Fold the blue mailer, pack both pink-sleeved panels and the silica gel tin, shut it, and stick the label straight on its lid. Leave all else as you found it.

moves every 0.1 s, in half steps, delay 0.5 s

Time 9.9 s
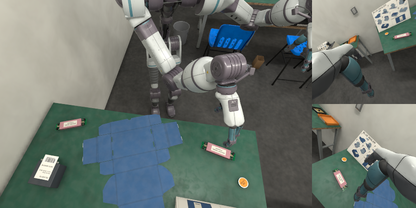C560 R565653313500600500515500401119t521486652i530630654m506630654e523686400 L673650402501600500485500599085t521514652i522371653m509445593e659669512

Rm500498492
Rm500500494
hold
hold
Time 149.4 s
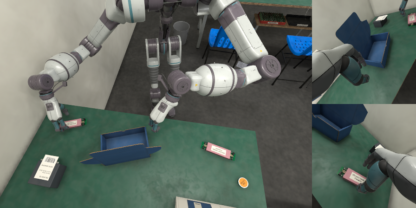C560 R362713347500600500520500402074t521511653i530605655m506606655e382689476 L500690334500600500560500580034t522469653i530415654m506414654e626651384

R500560504t500501500i500499500
R501540502t500504501i500495500m500495500
R500528500t500506500i500493500m500492500
R500522500t500510500i500490500m500489500
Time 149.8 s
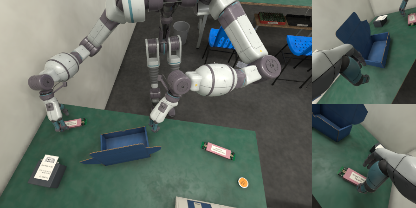C560 R362717347500600500520500402073t521512653i530605655m506605655e383689477 L500690334500600500560500580036t522470653i530414654m506413654e626651384

R500514500t500502500i500498500m500499500
Rt500510499i500492499m500497499
Rt501518497i500486498m500494498
Rt502523495i500483497m500492498
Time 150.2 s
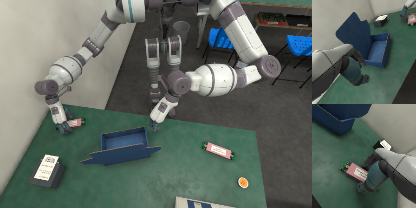C560 R362727347500600500520500402065t522516654i530601655m506600655e386692478 L500690334500600500560500580036t522470653i530414654m506413654e626651384

Rt502522496i500484498m500492499
Rt502522496i500487498m500493499
L499500498
Ri500486498m500493499
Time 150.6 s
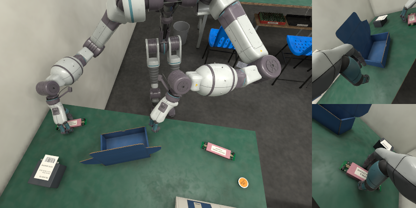C560 R362727347500600500520500402052t521523653i530596654m506595654e386692478 L500690334500600500560500580036t522470653i530414654m506413654e626651384

R500504500t501522495m500493499
R500496500
R500486500
R499472498
R500454500e493494494
R500440500
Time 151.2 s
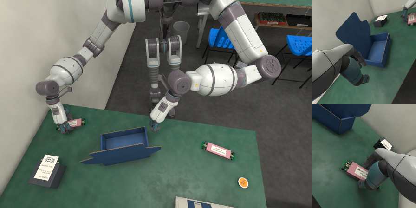C560 R362727348500600500520500402044t522526653i530590654m506590653e386692478 L500690334500600500560500580036t522470653i530414654m506413654e626651384

R502450499
R500478500
R500496500
hold
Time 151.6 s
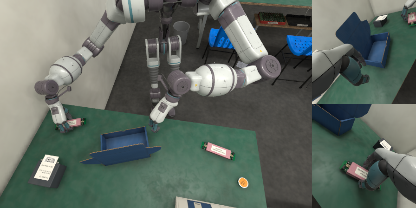C560 R362723347500600500520500402044t521526653i530590654m505591654e385691478 L500690334500600500560500580036t522470653i530414654m506413654e626651384

hold
R523488492
R557468476
R581454465
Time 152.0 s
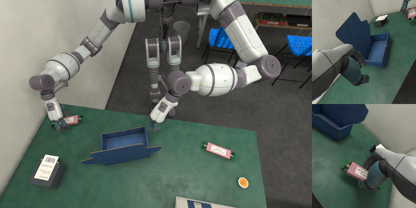C560 R362715347500600500520500402044t521526653i530590654m505591654e383689477 L500690334500600500560500580036t522470653i530414654m506413654e626651384

R589452464
R590458466
R591464463e504510456
R594472464
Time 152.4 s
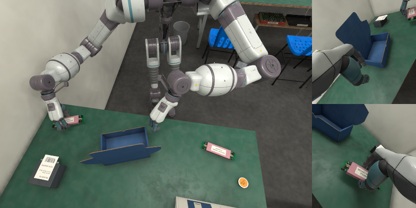C560 R368712345500600500520500402044t521526653i530590654m505591654e383689475 L500690334500600500560500580036t522470653i530414654m506413654e626651384

R595478463
R596484465
R598492464
R598496464e526520446
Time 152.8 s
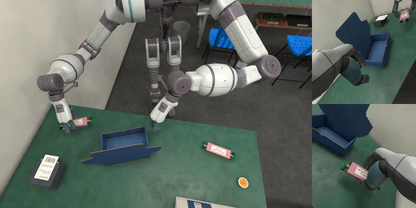C560 R387703337499600500520501402044t521526653i530590654m505591654e382690467 L500690334500600500560500580036t522470653i530414654m506413654e626651384

R599498466
R601498465
R599500466499498498500t503522496m501492498
R598498464
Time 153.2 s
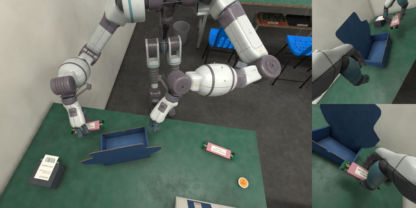C560 R406699331499600501520501402044t521526653i530590654m505591654e383691459 L500690334500600500560500580036t522470653i530414654m506413654e626651384

R598498464e549522438
R594510466
R585528470
R561548479
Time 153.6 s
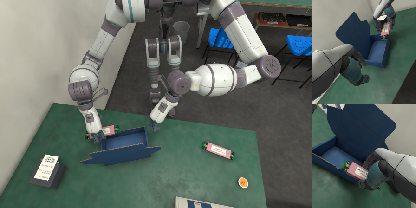C560 R430699322500600501520501402044t521526653i530590654m506591654e391696443 L500690334500600500560500580036t522470653i530414654m506413654e626651384

R529570491
R507584501
R499588503
R498570501
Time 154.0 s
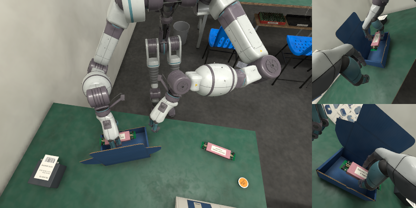C560 R450702315500600501520501402043t522527653i530590655m506591654e401700431 L500690334500600500560500580036t522470653i530414654m506413654e626651384

R498544501
R498528501
R499524503t501521495
R498516501t500510498i500493499m500496499
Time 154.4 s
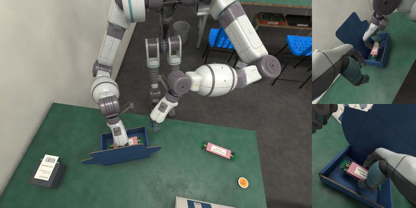C560 R454716313500600501520501402043t522527653i530590655m506591654e405703434 L500690334500600500560500580036t522470653i530414654m506413654e626651384

Rt500499500i500501500m500500501
R500506500m500501500
Ri500501500m500501500
Rt500499500i500501500m500501499
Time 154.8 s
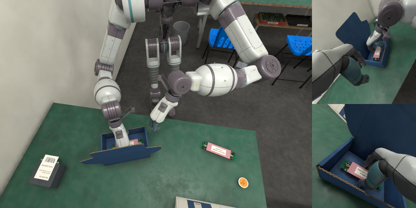C560 R454726313500600501520500402043t522527653i530590655m506591654e406705439 L500690334500600500560500580036t522470653i530414654m506413654e626651384

R498506501i500502500m500502500
Rt500494500i500506500m500506500
Rt500492500i500507500
Ri499508500
Rt499493500m500501500
Ri499505500
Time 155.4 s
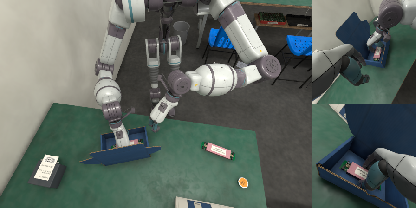C560 R454726313500600500520500402047t522525653i530591654m506592654e407706440 L500690334500600500560500580036t522470653i530414654m506413654e626651384

hold
Rm500499500
Rt499500500i500501500m499500500
Rt500507500i500496500m500499500 Lt500501500i500499500m500499500
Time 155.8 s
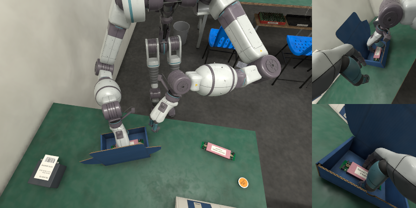C560 R454726313500600500520500402058t522519653i530597654m506598654e407706440 L500690334500600500560500580036t522470653i530414654m506413654e626651384

Rt501516498i500490499m500495499 L526508499500498500500t500505500i500495500m500496500
Rt502527495i500483498m500492498 L567520498500494500500t500508500i500492500m500492500e556496536
R500484500500494500500t502531493i500481497m500490498 L598528497500492500500t500511500i500490500m500490500e577494553
R503452501500484500500t501525494i500482497m500490498 L606530496500492500500t500506500i500494500m500493500e578494561
R495428498498476501500i500481497m500489498 L602528493500492500500t500501500i500499500m500499500e573494564
R484424498500472500500t502525494m500489498 L599528486502490499500t500502500i500498500m500499500e565490561
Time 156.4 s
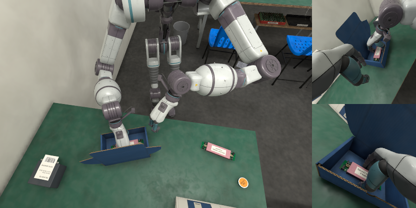C560 R454726313500600500520500402059t522518653i529599654m506597654e407706440 L500690334500600500560500580037t522471653i530413654m506413654e628651385

R461434500502470499500 L598530478502490499500t500505500i500495500m500496500e559488557
R437442498502468499500t502527493e437450482 L596528470500492500500t500509500i500491500m500491500e553486553
R418454498502466499500e435448492 L595528463500492500500t500508500i500492500e545486546
R407460498502466499500e435446497 L594526460500492500500e538486540
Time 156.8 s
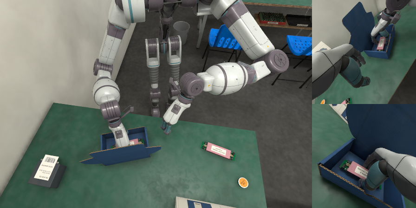C560 R454722313500600500526500403043t522529652i529593654m506593653e404704438 L518695334500600499556500583056t522480653i530404654m506403654e641651394

R403464500502466499500e439446497 L592526456500490500500e531486534
R403464500502466499500e447448495 L591526454500490500500
R403464498502466499500 L591524454500492500500
R403464498500468500500 L591524454500492500500
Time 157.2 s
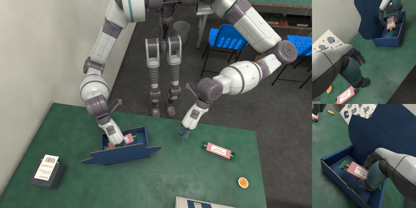C560 R444706313500600499549500413043t522528652i529591654m506592654e389692433 L542702328500600500549500587067t521486653i530398655m506398654e656647409

R403464498500468500500 L591526454500492500500
R404464497502468499500 L591526454500492500500
R428474497503476501500 L568518465500492500500
R467488500503488501500 L530508484
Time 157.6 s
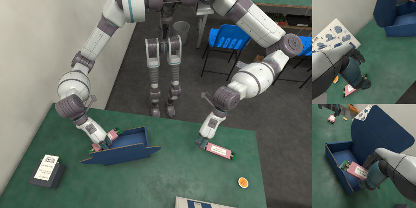C560 R424698313500600500570500428043t522528652i529591654m506592654e377680432 L562707319500600500543500590074t521489653i530395654m506395654e662644416

L505502498497500499500
hold
R500498500 Lt500497500i500501500
L496522500t500496500i500504500m500504500
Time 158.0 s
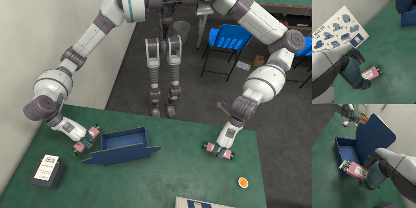C560 R406691313500600499584499445043t522528652i529591654m506592654e371672430 L579712310500600500539500592074t521489653i530395654m506395654e664643419

L491558500t500494500i500503500m500501500e489520494
L491570500t500489500i500506500m500503500
L496552500t500499500i500502500m500502500
L500532500t500498500i500505500m500506500
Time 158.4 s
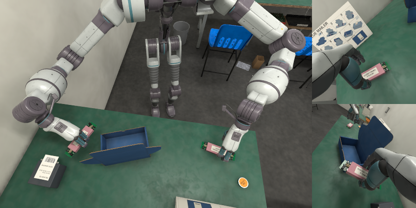C560 R402690313500600500586500450043t522528652i529591654m506592654e369670428 L583713308500600500538500593074t521489653i530395654m506395654e665643420

L501526502t500497500i500505500m500508500
L499518503t500497500m500505500
Lt500496500i500505500m500505500
Lt500497500i500505500m500504500
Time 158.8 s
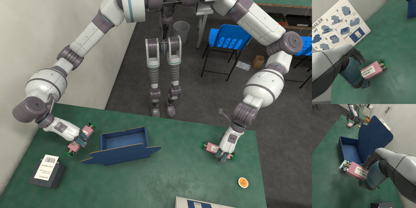C560 R402690313500600500586500450043t522528652i529591654m506592654e369670428 L581724308500600500538500593062t522481653i530399655m506397654e662648419

Lt500495500i500507500m500505500
Lt500491500i500510500m500507500
Lt500489500i500512500m500509500
Lt500498500i500512500m500499500
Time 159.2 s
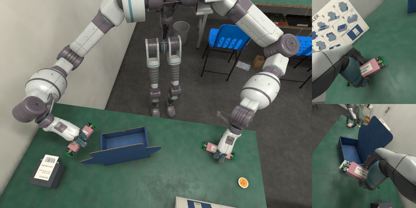C560 R402690313500600500586500450043t522528652i529591654m506592654e369670428 L582728308500600499537501593055t522479653i530403654m506404654e662649419

Lt501492499i500504499m500503499
Lt501483496i500508497m500505497
Lt502475494i500512496m500508497
hold
